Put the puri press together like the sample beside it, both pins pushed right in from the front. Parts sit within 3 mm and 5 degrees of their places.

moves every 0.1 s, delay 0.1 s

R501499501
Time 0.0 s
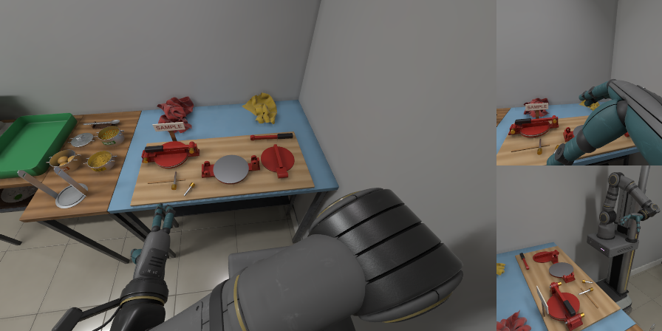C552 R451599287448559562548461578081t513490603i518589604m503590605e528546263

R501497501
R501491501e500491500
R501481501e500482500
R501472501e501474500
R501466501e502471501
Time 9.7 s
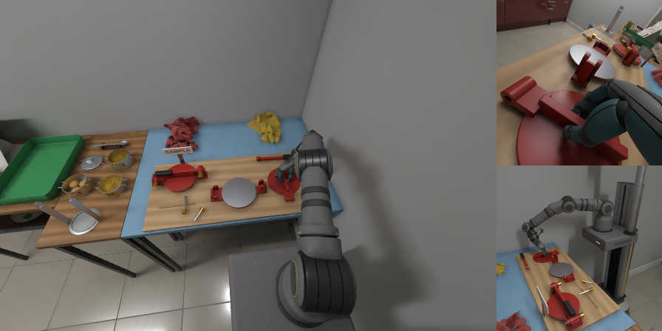C552 R540685374504595469401500488012t513526605i518551605m503551606e542602330

Rt501516494i499490496m500493497
Rt503527488i499483492m500489495
Rt504530485i499481491m501489495
Ri499481491m501488495
Ri499481491
hold
Rm500488494
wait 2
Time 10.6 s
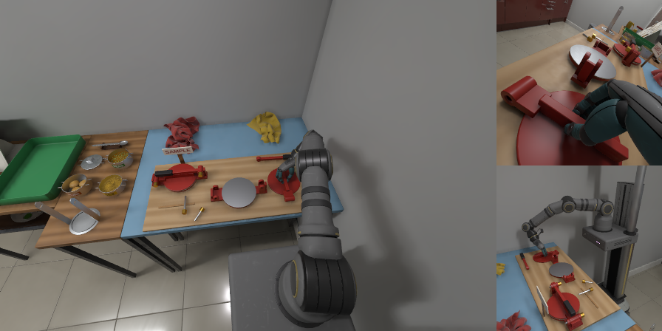C552 R540685374504595469401500488008t513529604i517549605m503550605e542602330

Rt505529485m501487492
Rm501486492
hold
Rt504529485
hold
Rt503529485
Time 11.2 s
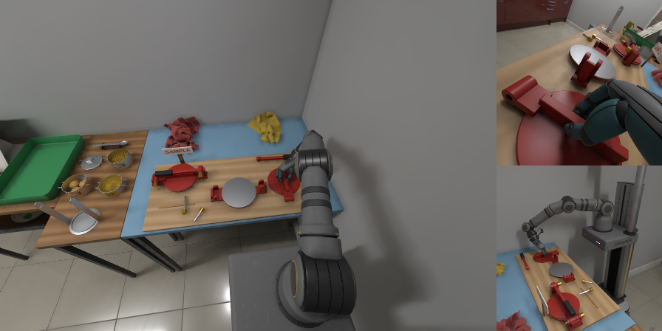C552 R540685374504595469401500487008t514529604i517549605m504549605e542602330

hold
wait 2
R502489500500501500500e497491498
R502476500500503500500e494480496
R498458499501508500500
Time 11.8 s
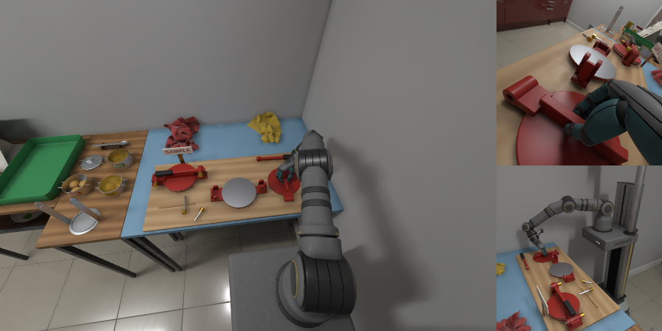C552 R541684373504595469401500488008t513529604i517549605m504549605e542601330

R490444497501514501500
R478439494502520501500
R468445491502523502500
R460456489503525502500
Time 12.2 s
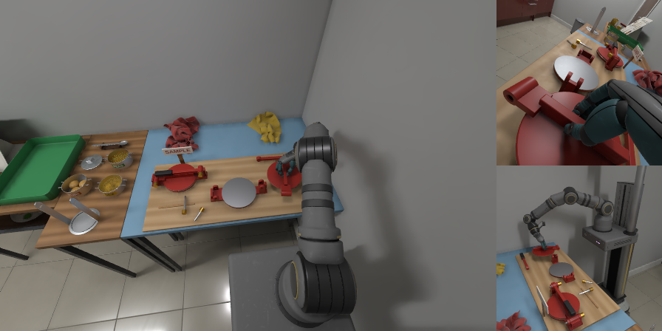C552 R536667372498596471400500506008t513529604i517549605m504549605e538583325

R457468487504525503500
R457477487504526503500
R458482488505526502500e483461469
R460487489504525502500
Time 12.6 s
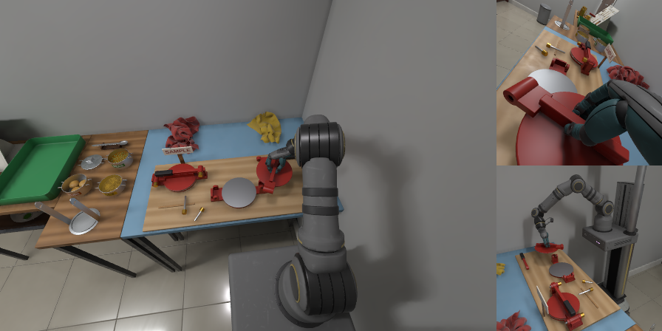C552 R522660369488597477406496533008t513529604i517549605m504549605e533568316

R462490489504525501500
R465493489504525501500
R466495490504526501500
R468497490503526500500
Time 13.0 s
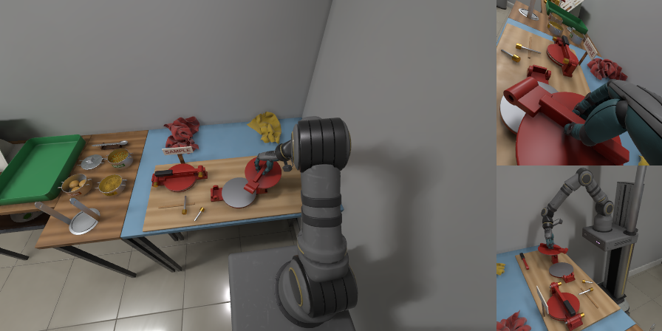C552 R510658366482597486418493557008t513529604i517549605m504549605e529559307

R469499491501526500500
R470501491500526500500
R471503491499526501500
R472505492497526501500
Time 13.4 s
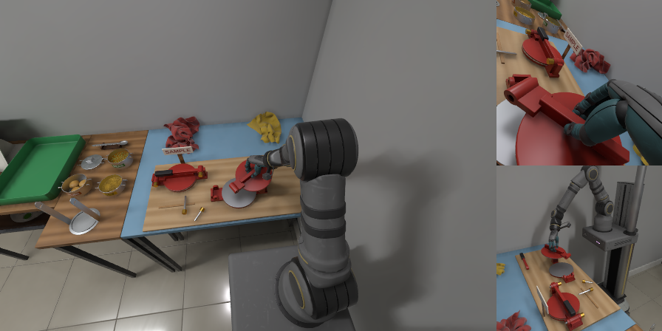C552 R501659364479598492435492575008t513529604i517549605m504549605e527555301

R474508492496526502500
R476511493494525502500
R478514493494525503500
R480517494494524504500
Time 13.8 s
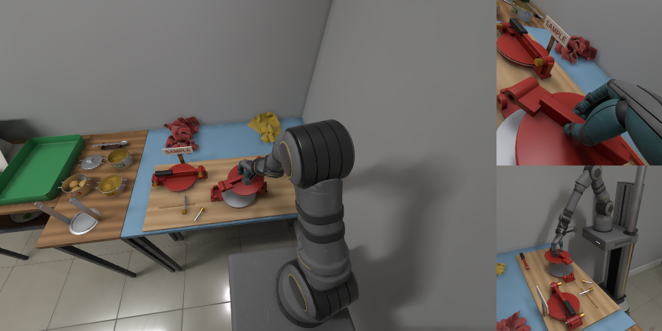C552 R492663362475597494461496592008t514529604i517549605m504549605e522554298

R482520495495524504500
R488520496496521504500
R493519498497517502500
R497512499
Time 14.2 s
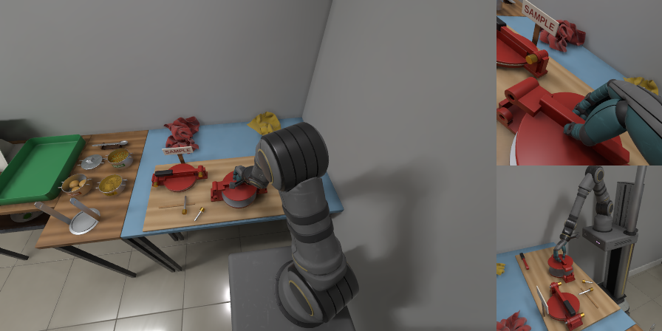C552 R487669361471595495481499598008t514529604i517549605m504549605e516557299

hold
hold
hold
hold
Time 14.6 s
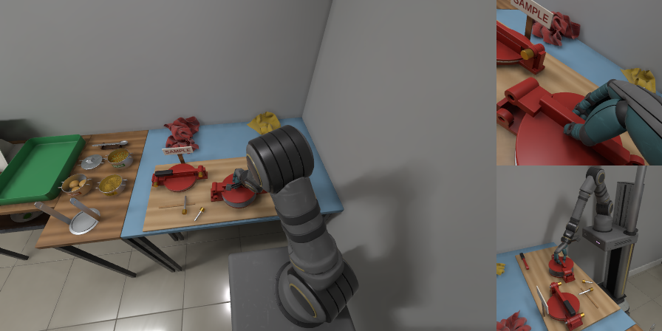C552 R486672360470595496487500599008t514529604i517549605m504549605e512559300

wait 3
R502496500
hold
hold
R501496499
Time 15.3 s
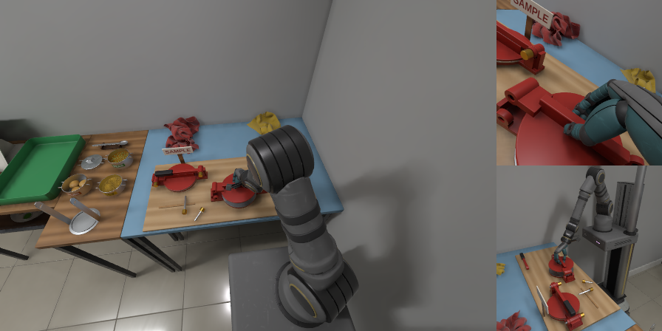C552 R486672361470595496487500599008t514529604i517549605m504549605e512559300

hold
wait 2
R501497500501499502500
R502498500501497503500
R502499500501496504500
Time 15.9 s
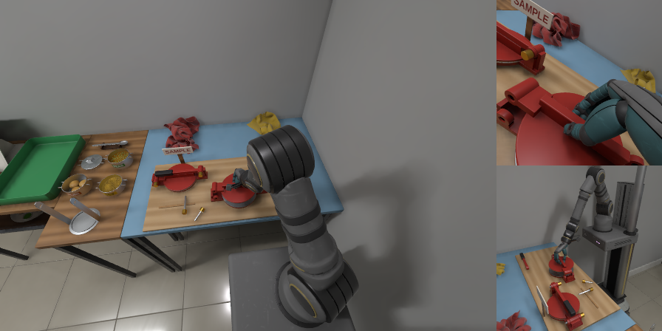C552 R486672360469595496486499599008t514529604i517549605m504549605e512559300

R502500500501495505500
R502502500500495504500
R502505500500497503500
R502507499
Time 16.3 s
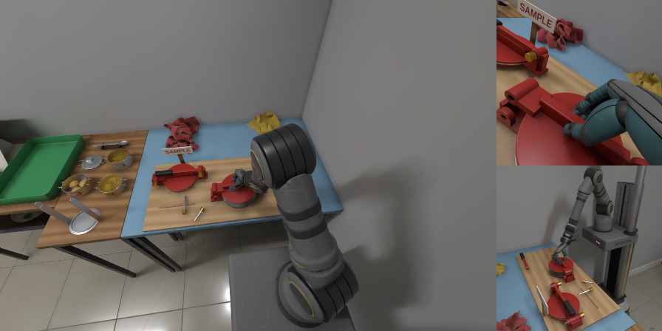C552 R486673360466594495482498598008t514529604i517549605m504549605e513560302

R501508499500499501500
hold
hold
hold
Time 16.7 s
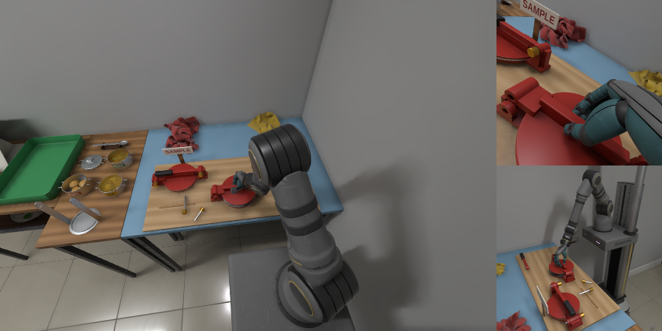C552 R486676360465593495481498598008t513529604i517549605m504549605e512563305

R502497500
hold
hold
hold
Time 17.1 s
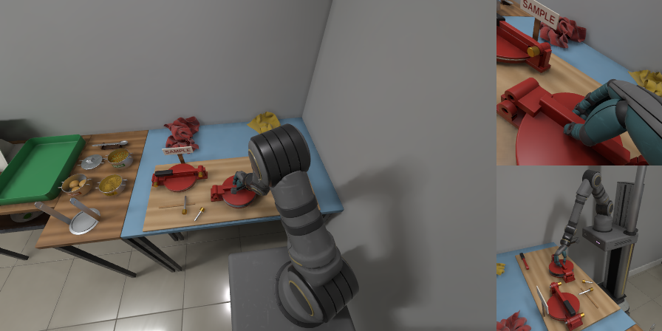C552 R487676360465593495481498598008t514529604i517549605m504549605e512563305

hold
R501502500
R502507500
R502511500
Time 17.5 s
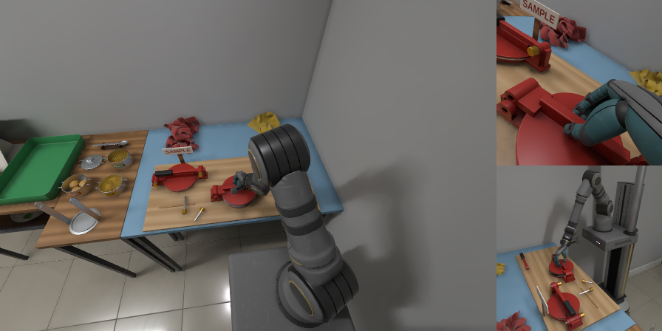C552 R487677360465593495481498598008t514529604i517549605m504549605e512563306

R502511501
R502507500
hold
hold
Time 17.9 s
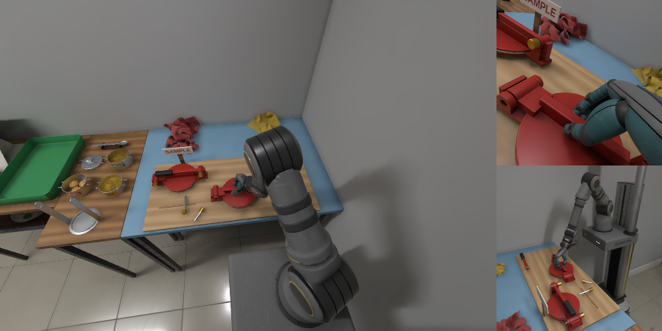C552 R487681360465593495481498598008t514529604i517549605m504549605e510566308

hold
R501501500t503522490i500485494m500490495
Rt501508497i500495498m500496498
R500501500t500499500i500501500m500501500
hold
Rt500499500i500502500m500502500
Rt500498500i500502500m500503500
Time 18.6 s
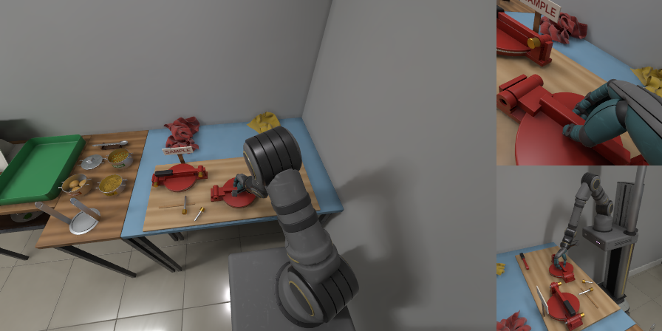C552 R487681361465593495481498598012t514526604i517551605m503550605e510566308

Rt500495500i500506500m500506500
Rt499490500i500510500m500512500
Rt499492500i501508500m501514500
Rm501512501
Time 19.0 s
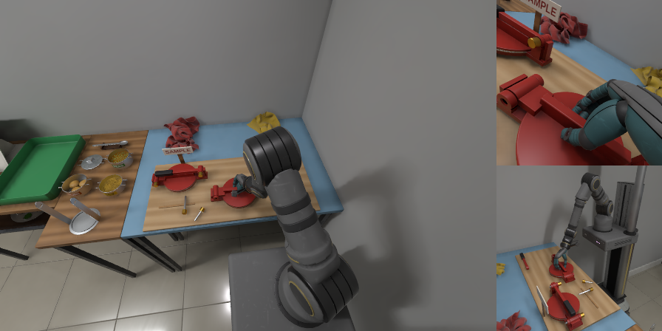C552 R487681361465593495481498598026t513520604i517559605m503558604e510566308

Rm500508501
hold
Rm500502501
Rm500500501
Rm500499501
hold
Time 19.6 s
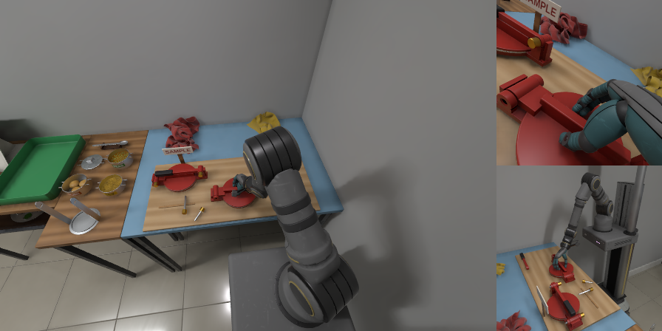C552 R487681361465593495481498598035t513516604i518561605m504566605e510566308

R501498500m499498500
R503489500m499497500
R505478501m499497500
R507469501m500497500
R507468501
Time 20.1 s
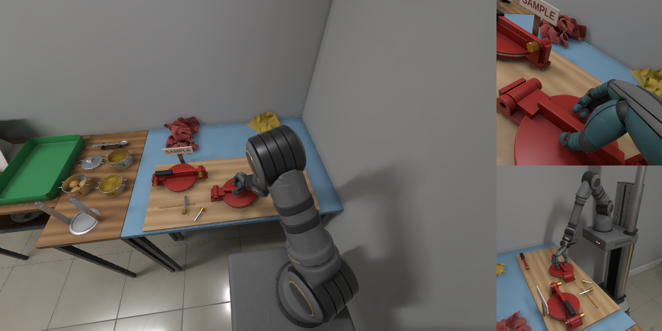C552 R487677361465593495481498598033t513516604i518561605m503563605e511564307

R505476501
hold
hold
hold
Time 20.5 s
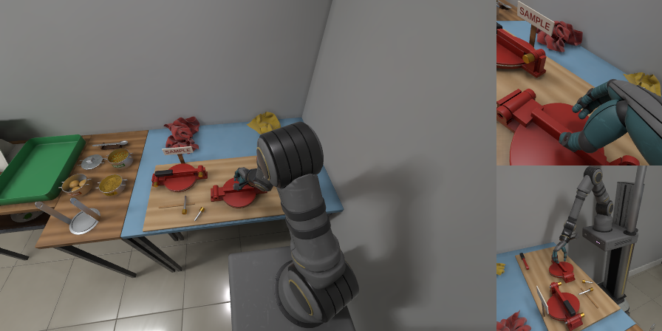C552 R489670361465593495481498598032t513516604i518561605m503562605e516559302

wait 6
Ri500502500
Rt500494501i499508501m500492495
Rt500484501i498517501m501479481
Rt500478500i496523499m501478468
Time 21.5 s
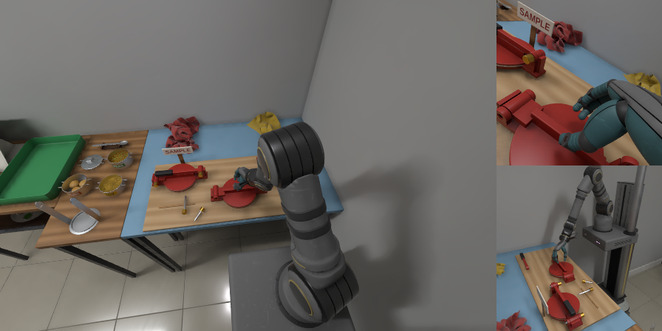C552 R489670361465593495481498598037t513511605i517569606m504552599e516559302

Rt500479498i496517498m501484465
Ri498512498m501494479
Rt500493498i498505498m501498489
Ri499503499m500500495
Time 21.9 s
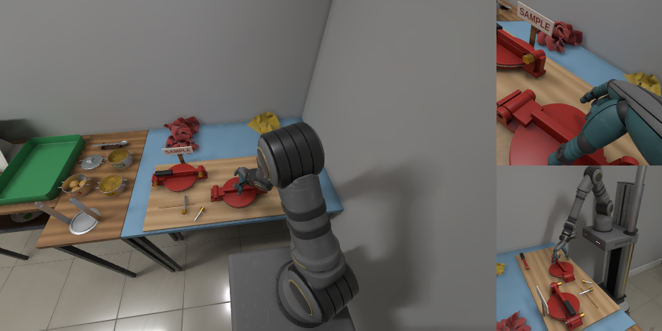C552 R489670361465593495481498598059t513491604i513588604m505536566e516559302

hold
Rm500500498
R503500503t500509501i500489502
R510499509500501500500t500515501i500483502
R520498519t500516501i500484501
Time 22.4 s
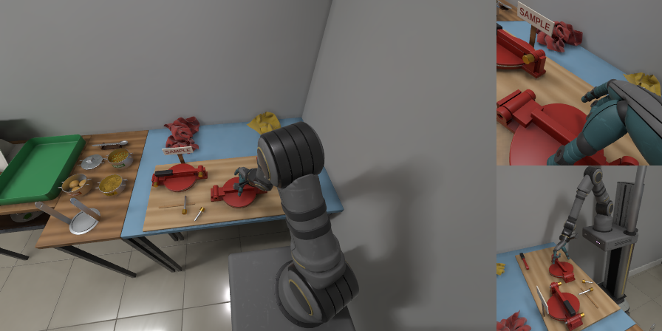C552 R489670361465593495481498598054t513494604i513584605m505536562e516559302

R532497529500502500500t500513500i500488500
R542497538500503500500t500513500i500488500
R549497543t500504500i500497500e528510521
R552498546499503500500t501512499i501489499m500500499
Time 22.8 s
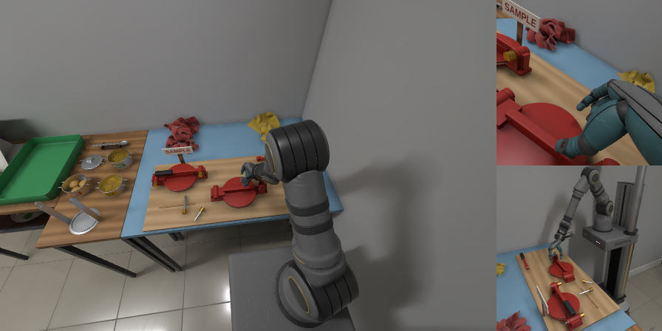C552 R498669370465593496483498599028t513511604i513566605m505536562e522561307

R554498547t500501500i500497500m500501500
R554499548499503500500t500503500i500495500
R554499548t500502500m500500501
R554500548500503500500t501509499i501490498m500500499
